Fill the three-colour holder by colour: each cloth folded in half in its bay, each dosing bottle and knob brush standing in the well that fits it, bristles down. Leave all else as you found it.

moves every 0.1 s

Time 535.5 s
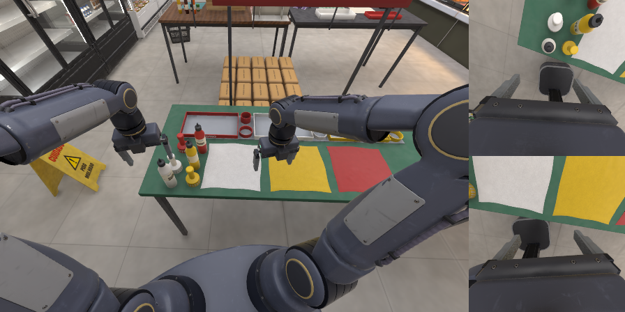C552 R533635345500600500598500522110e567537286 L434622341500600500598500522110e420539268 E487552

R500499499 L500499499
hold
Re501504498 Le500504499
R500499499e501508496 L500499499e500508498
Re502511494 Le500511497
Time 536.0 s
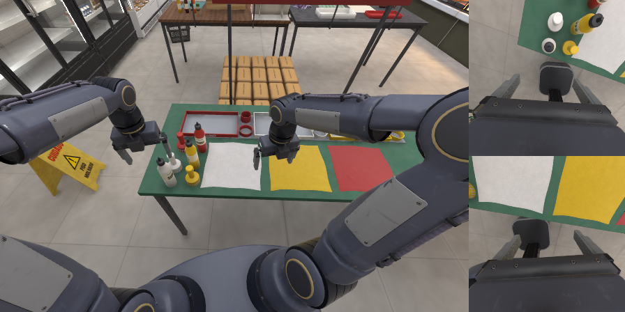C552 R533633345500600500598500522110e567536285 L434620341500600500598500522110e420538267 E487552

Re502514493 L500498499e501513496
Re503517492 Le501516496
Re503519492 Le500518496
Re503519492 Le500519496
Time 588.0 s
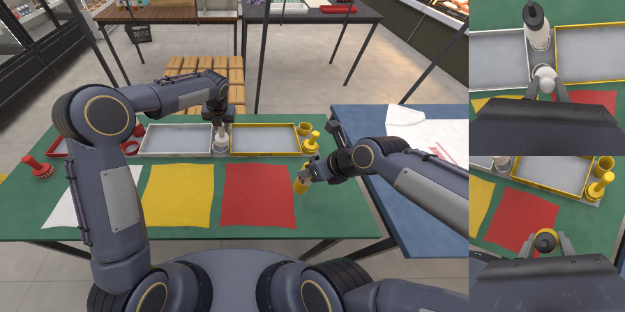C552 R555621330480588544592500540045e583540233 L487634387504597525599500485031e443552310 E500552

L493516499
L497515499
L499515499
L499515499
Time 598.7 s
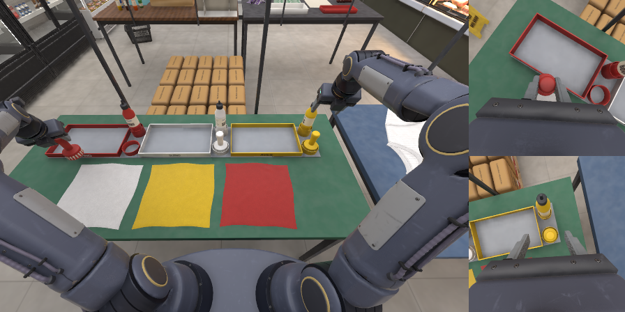C552 R581610385506591540599500486072e573540285 L344631371476585546589500545031e402553285 E500552

R501490451491500502500 L554498520500506500500
R501492457493500501500 L556498520501506500500
R501495469495500500500 L554498520500506500500
R500497481496500500500 L553498520500506500500
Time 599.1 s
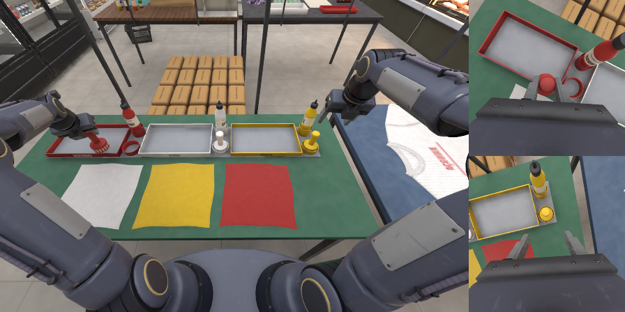C552 R581607368505595531599500486072e575537273 L366630380480585548593500537031e409549287 E500552

R500498491 L552498519500506500500
L545498516500505500500
L533499512500504500500
L521499507
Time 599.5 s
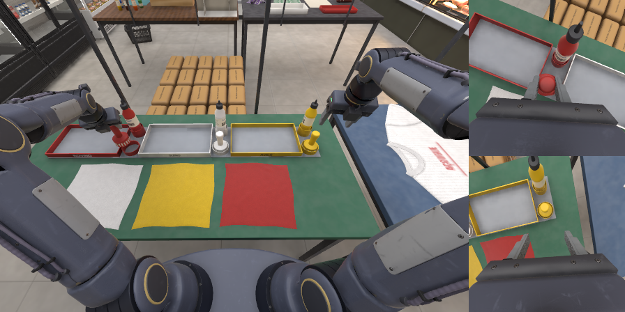C552 R581607366505596529599500486072e575537272 L384630387484585550595500531031e414547290 E500552

L509499502
hold
hold
L500499499
hold
L500499499
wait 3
L500499499
hold
hold
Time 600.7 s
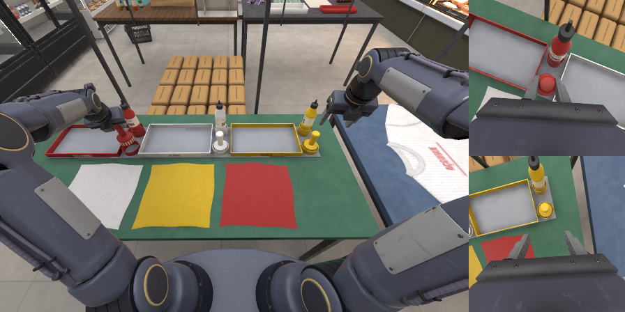C552 R581607366505596529599500486072e575537272 L387630388484585550595500530031e415547290 E500552

L500507499
L500515498
L499519498
L500516498
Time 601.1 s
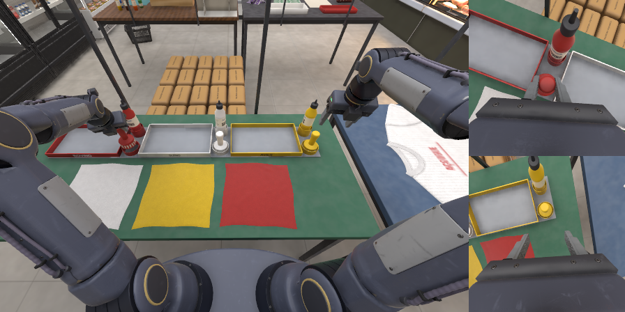C552 R581607366505596529599500486072e575537272 L386636388484585550595500530031e414548292 E500552

L500514499
L500513499
L500514499
L500513499
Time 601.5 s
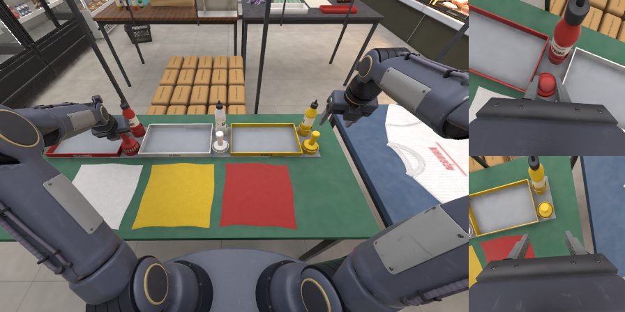C552 R581607366505596529599500486072e575537272 L386642388484585550595500530031e414550294 E500552

L500508498
hold
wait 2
L501500500500500500521
hold
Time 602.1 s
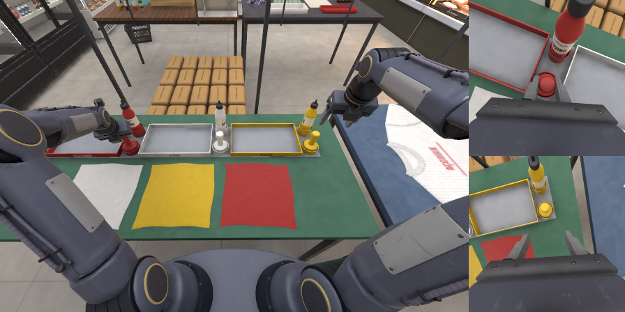C552 R581607366505596529599500486072e575537272 L386644388484585550595500530031e413551295 E500552

hold
L500500499
hold
hold
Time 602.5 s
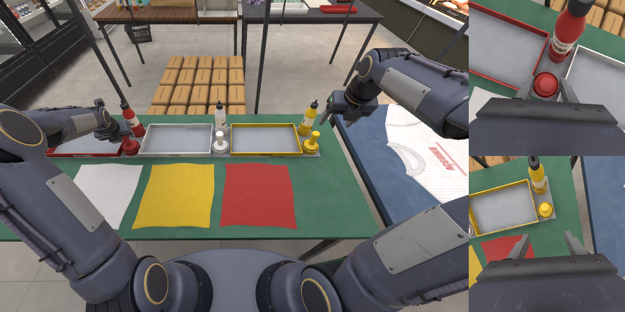C552 R581607366505596529599500486072e575537272 L386644388484585550595500530052e413551295 E500552

L500498499
hold
hold
hold
R492502496500496500473 L502489493
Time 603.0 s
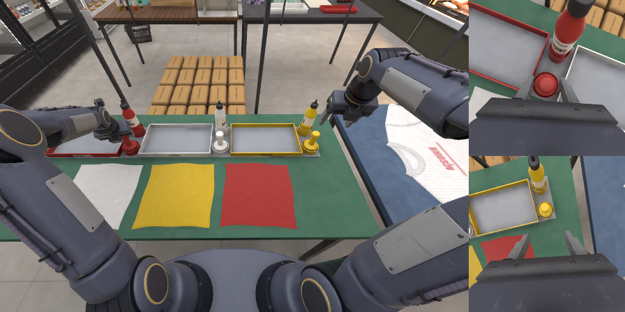C552 R581607366505596529599500486072e575537272 L386644387484585550595500530052e413551295 E500552

R483505493499492499500 L504477486
R472509490498487499500 L507464478500501500500
R465511489498484498500 L510461474499503500493
R461513488498482498500 L513469474498509502500
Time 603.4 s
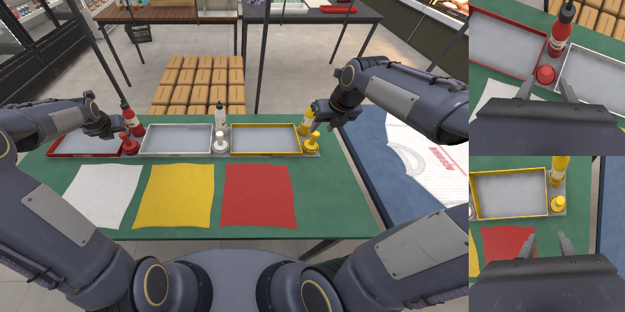C552 R569611362501596527600497505045e575536270 L390630379485585550596501527052e415544284 E500552

R461513487497482498500 L514484476496514503500
R459514487497482498500 L514496479495517504500
R459513488497482497500 L513503483494518504500
R461512488497482498500 L512506485494518503500
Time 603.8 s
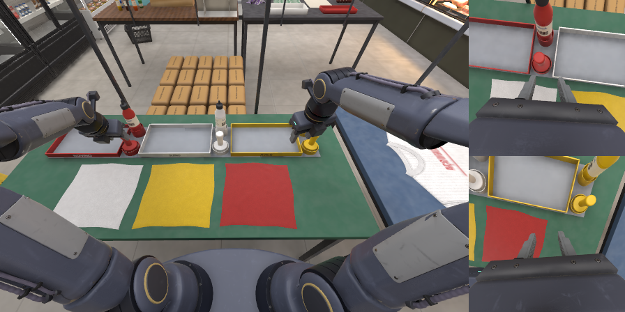C552 R552617358498597523595494532045e573536272 L395629371492588546600508502045e415541276 E500552

R460513487497481498500 L513506484495519503500
R461513486498482498500 L512505484495519504500
R461513487498482498500 L512505484495518504500
R461513487497482498500 L513505484495518504500
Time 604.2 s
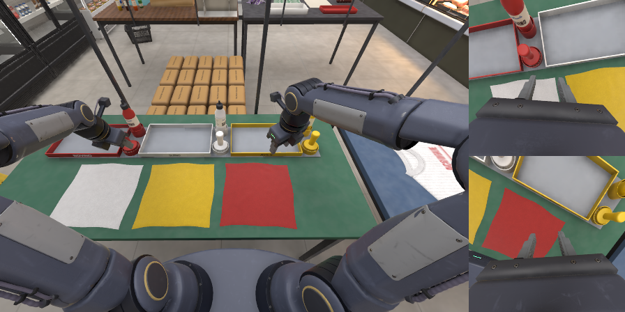C552 R535623353496598518583493556045e570536275 L400631364499591541596512475045e415541273 E500552

R461513487497482498500 L513506484494518504500
R462512487497482498500 L512505484494518503500
R461512487497481498500 L512506484495518503500
R461513487497482498500 L512505484495518504500
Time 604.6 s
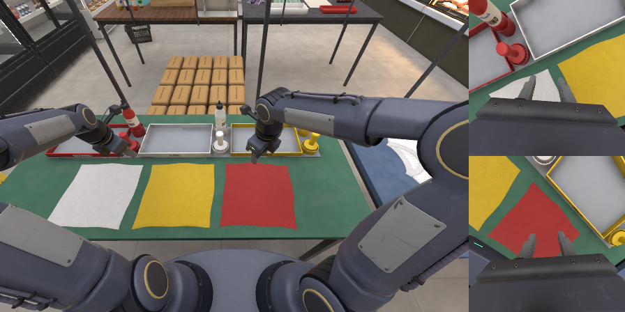C552 R519628347495599513565493576045e565537282 L405634358504594533585514450045e414540271 E500552

R461513487498482498500 L512505483495519504500
R461513487498481498500 L512505483495519504500
R461513487497481498500 L512506484495518504500
R462513487497482498500 L513506484494518504500
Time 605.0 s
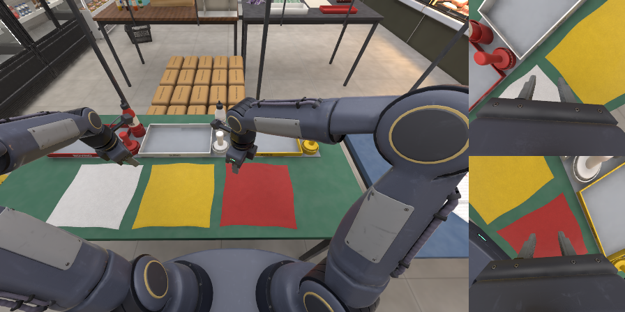C552 R502634342496600507542495591045e557539290 L410637351506597524568514428045e415540270 E500552

R462513487497482498500 L512505484494518504500
R461513487498482498500 L512505483494519504500
R463512488498482498500 L511505483495518503500
R464512488498483498500 L511505483495518503500
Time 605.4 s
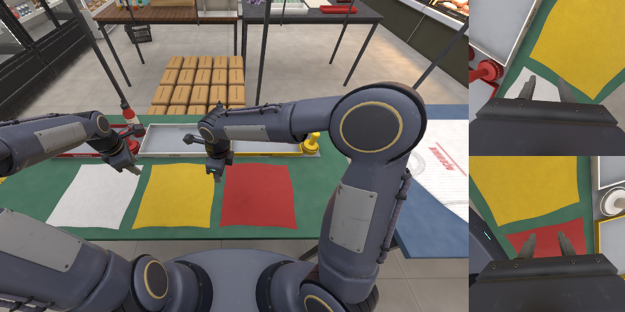C552 R486639337498600503516497599045e546543297 L415639345506599515545510411045e415540270 E500552

R466512488497484498500 L511505484495518504500
R473509490498487499500 L512505484495518504500
R481506493499490499500 L512505484495519504500
R490502496500495500500 L511504484495518504500
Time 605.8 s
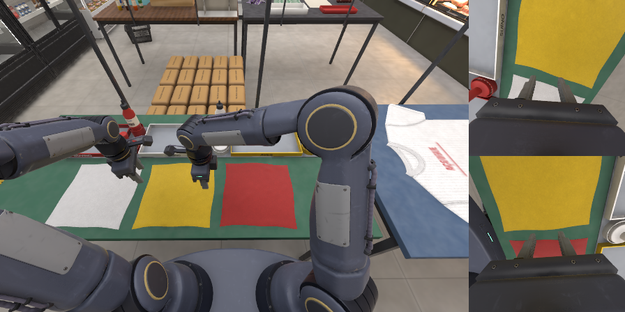C552 R475643334501600500499500600045e537547302 L419642338503600506519505402045e416540270 E500552

L510504484495517504500
L508503488496513503500
L507502491497510502500
R501500499500500500500 L504501495498505501500
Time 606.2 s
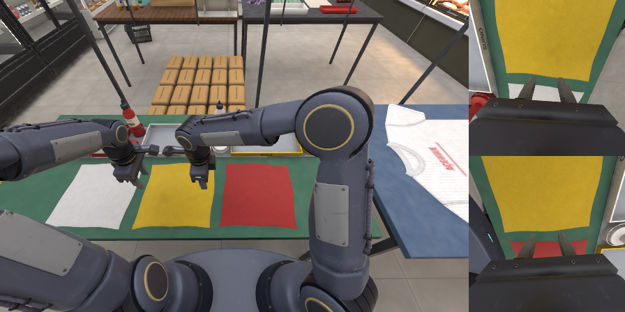C552 R475643334500600500499500600045e536547302 L422643334500600500502500400045e416539270 E500552

hold
L501499499500500500500
hold
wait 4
R501510499 L500510498
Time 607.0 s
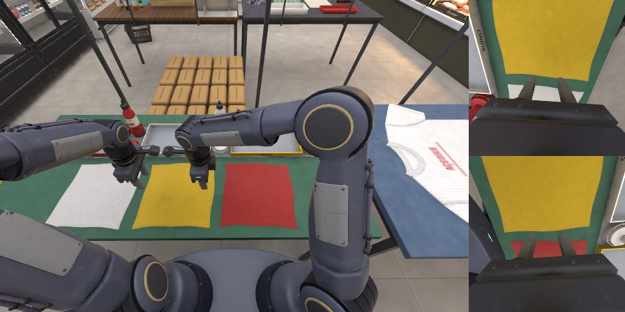C552 R475643334500600500499500600045e536547302 L422643334500600500501500400045e416539270 E500552

R500522498 L500522498
R500533497 L500533497
R499536496 L500536497
R500530497 L500530497
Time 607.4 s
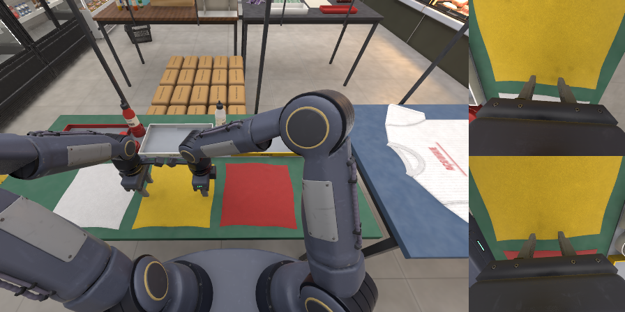C552 R474657333500600500499500600045e532551306 L422657333500600500501500400045e414542277 E500552

R500522498 L500521498
R501515498 L501515498
R501511499 L501512498
R501506499 L501506499
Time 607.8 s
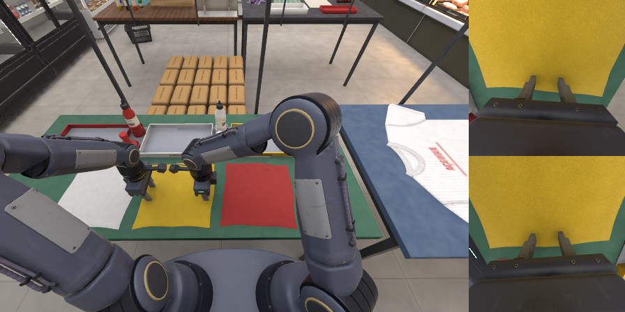C552 R474663333500600500499500600045e529554308 L422663333500600500501500400045e412545282 E500552

R501502499
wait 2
R502502499500500500490 L500502500500501500490
R502502499500500500490 L499502500500500500490
R503502499500500500490 L499502500500500500490
hold
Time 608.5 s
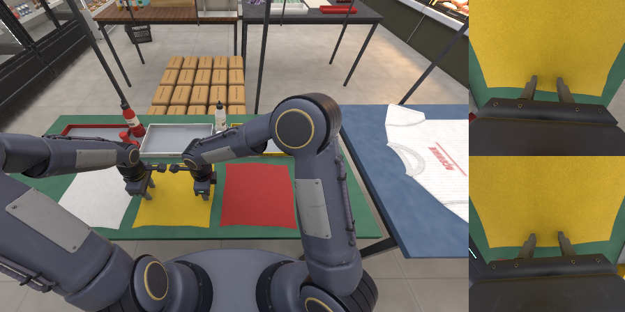C552 R474663333500600500499500600045e529554309 L421663333500600500501500400035e412545283 E500552

L499502499500500500490
R502502500500500500490 L499502499500500500490
R502502500500500500490 L500502499500500500490
R502502500500500500490 L500502499500500500490
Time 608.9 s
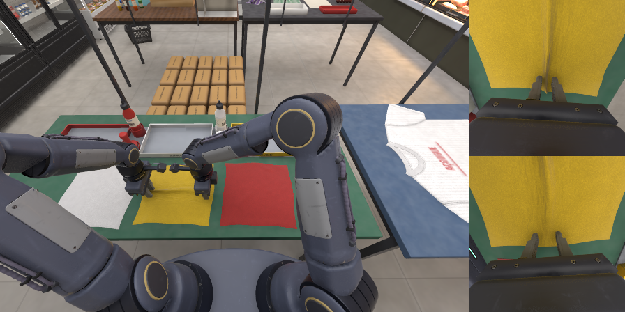C552 R474663333499600500499500600036e530554309 L421663333500600500501500400017e412545283 E500552

L500502498500500500491
R502502499500500499490 L500502498500500500491
R502502499500500499490
R502502499500500500491
